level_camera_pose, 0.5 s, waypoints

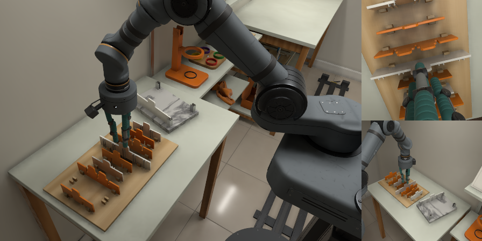R -139 638 622, 0 100 0, 100 0 -1, 28. Camera 1535, 4 66 75, 100 -7 0
R465659406500600500600500499028

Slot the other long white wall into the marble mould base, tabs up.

R465667406500600500600500499028
